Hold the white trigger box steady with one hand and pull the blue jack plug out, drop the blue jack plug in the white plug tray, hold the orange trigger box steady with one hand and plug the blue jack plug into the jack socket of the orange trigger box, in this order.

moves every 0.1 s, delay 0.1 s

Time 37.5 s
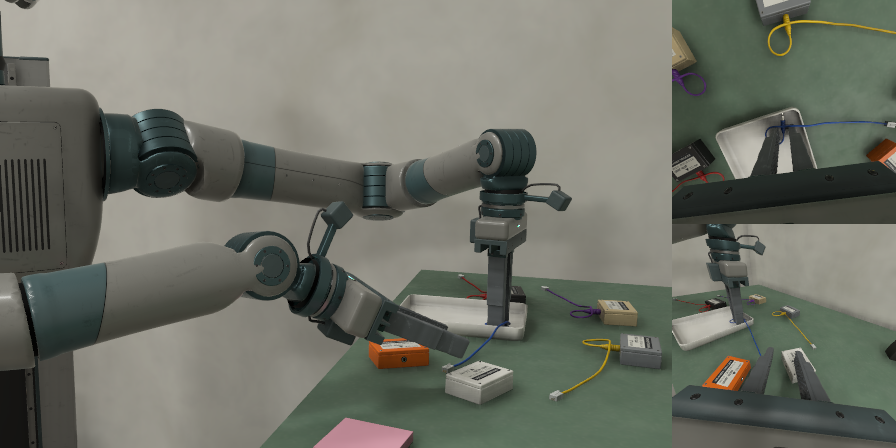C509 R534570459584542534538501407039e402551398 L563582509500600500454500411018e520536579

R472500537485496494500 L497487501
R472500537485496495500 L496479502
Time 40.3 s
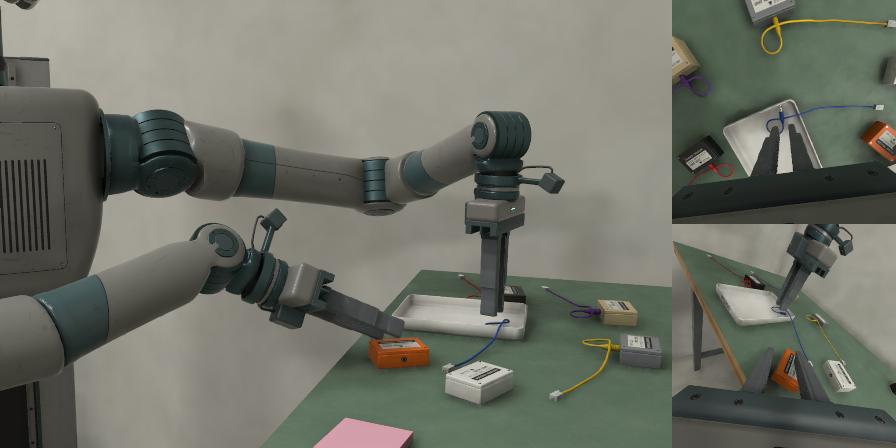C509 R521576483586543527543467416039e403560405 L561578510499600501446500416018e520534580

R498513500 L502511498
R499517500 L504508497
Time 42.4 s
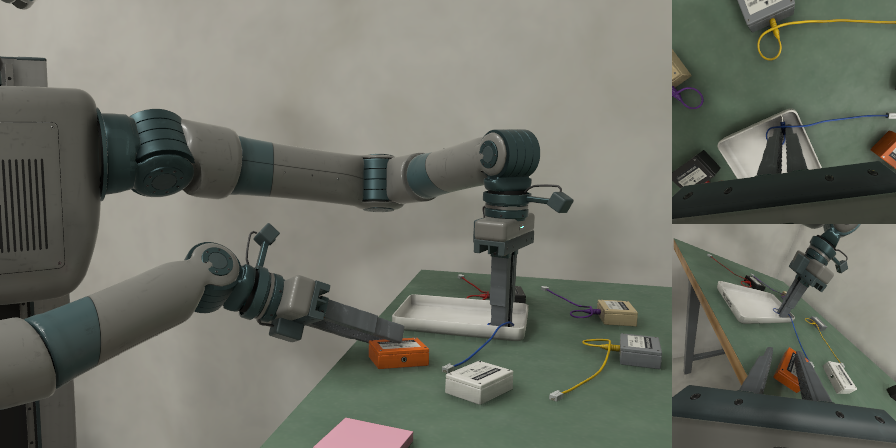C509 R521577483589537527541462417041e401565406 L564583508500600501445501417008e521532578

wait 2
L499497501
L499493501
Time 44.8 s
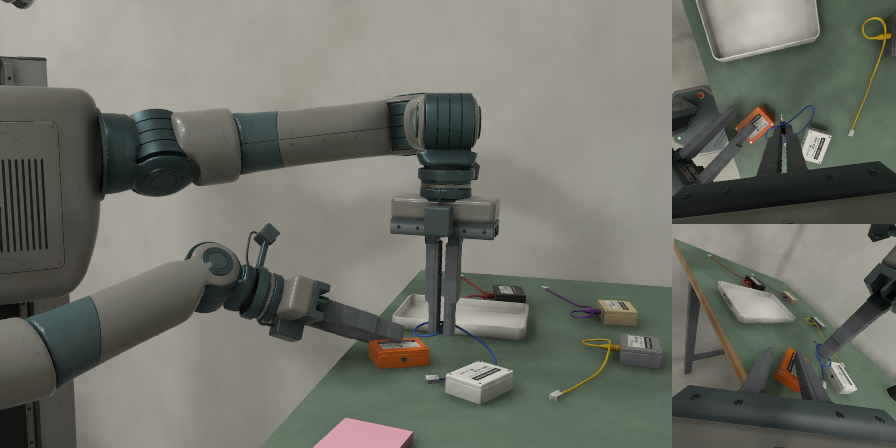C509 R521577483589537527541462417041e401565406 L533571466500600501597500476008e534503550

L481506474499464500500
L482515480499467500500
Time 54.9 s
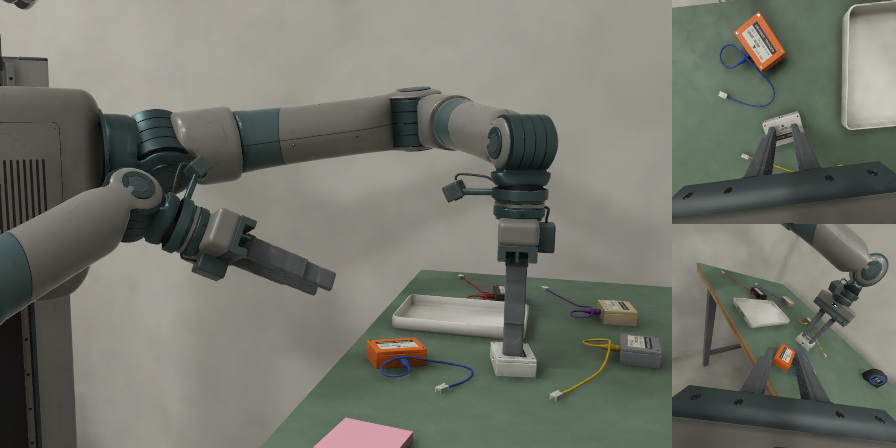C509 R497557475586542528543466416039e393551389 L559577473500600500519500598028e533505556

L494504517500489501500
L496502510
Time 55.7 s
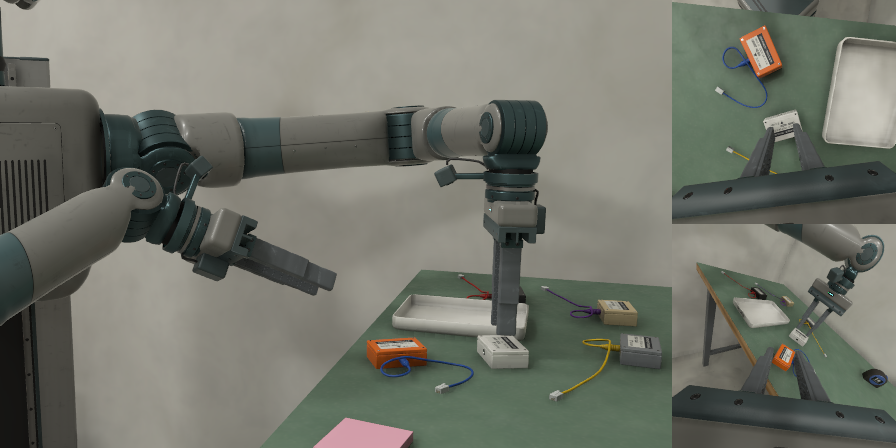C509 R497557475586542528543466416039e393551389 L558568478500600500506500600039e532507559

L504453500e501483492
L503465500e501487493
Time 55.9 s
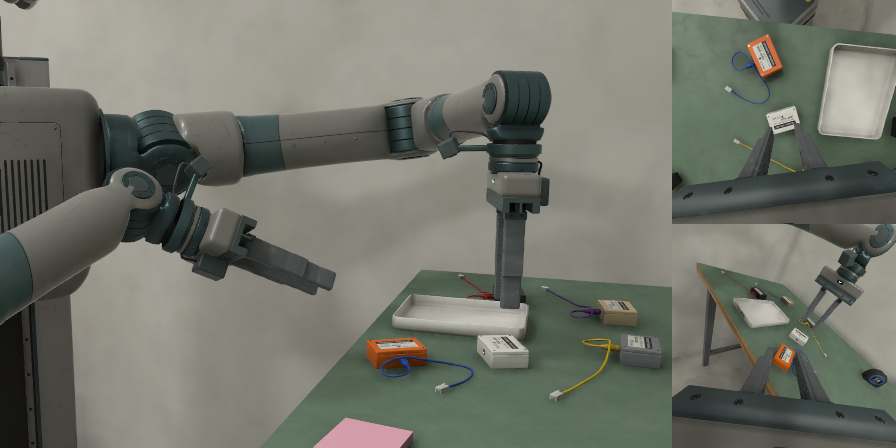C509 R497557475586542528543466416039e393551389 L559559478500600499506501600039e532504558

L501477500
L500488501
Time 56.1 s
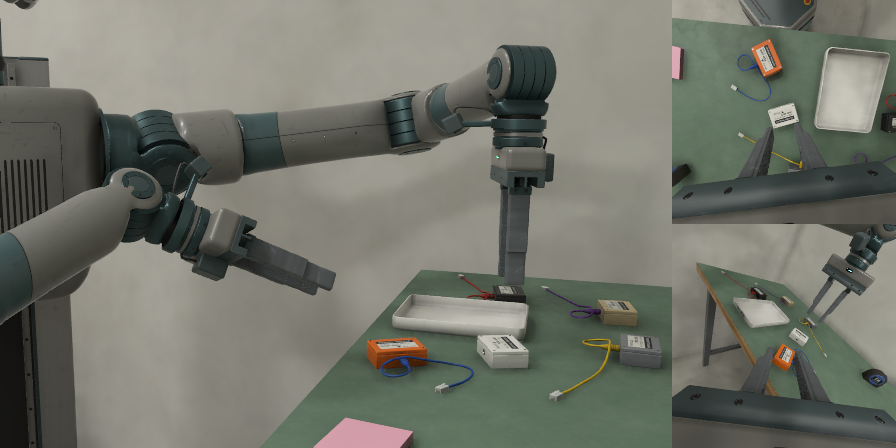C509 R497557475586542528543466416039e393551389 L560553478499600500506501600039e532503557

L499494501
hold
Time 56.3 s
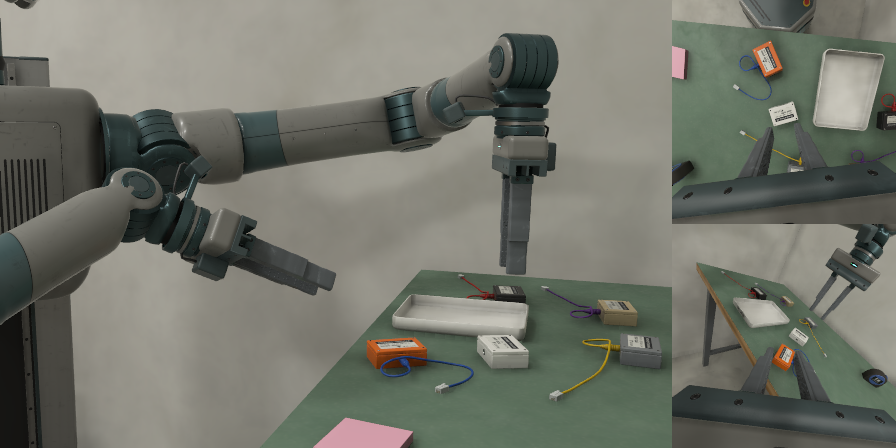C509 R497557475586542528543466416039e393551389 L560552478499600500506500600039e532502557

hold
hold
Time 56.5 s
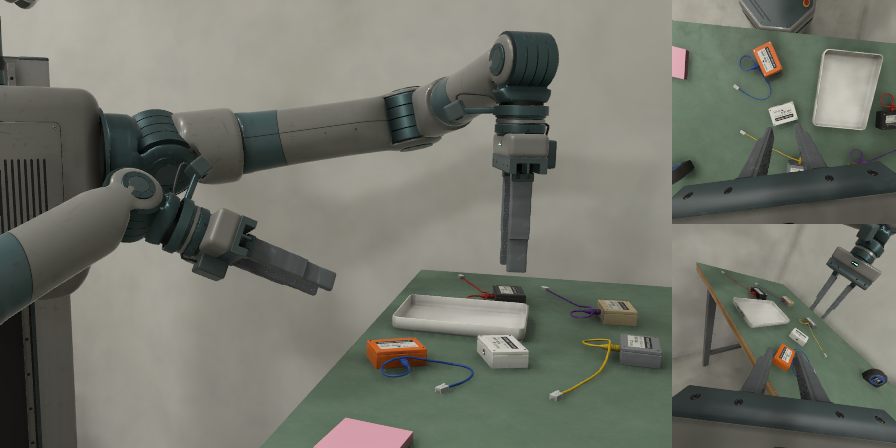C509 R497557475586542528543466416039e393551389 L560551478499600500506500600039e532502557

hold
hold
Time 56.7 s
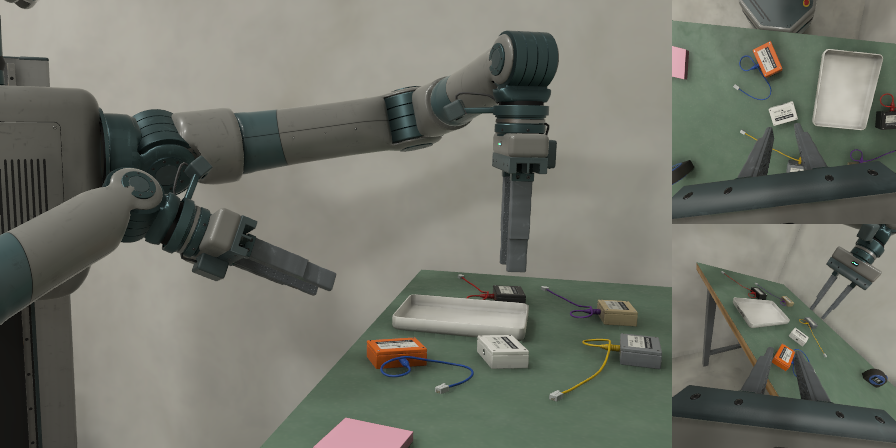C509 R497557475586542528543466416039e393551389 L560551478499600500506500600039e532502557

hold
hold
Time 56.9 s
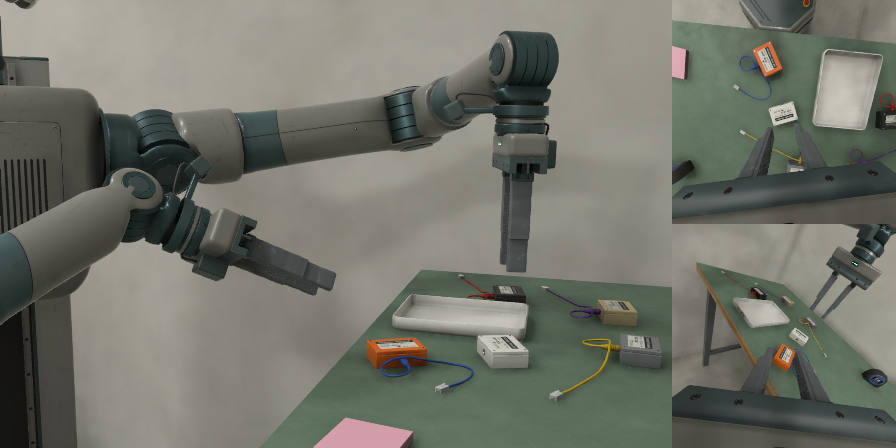C509 R497557475586542528543466416039e393551389 L560551478499600500506500600039e532502557

hold
L499498501
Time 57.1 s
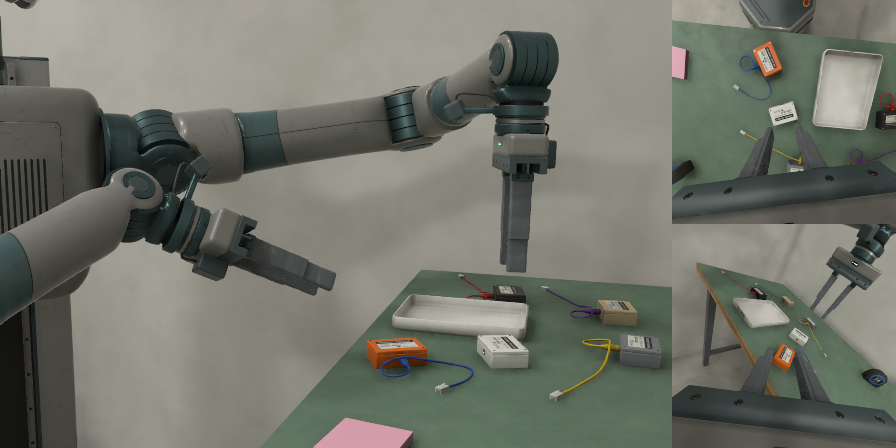C509 R497557475586542528543466416039e393551389 L560551478499600500506500600039e532502557

hold
hold
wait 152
done
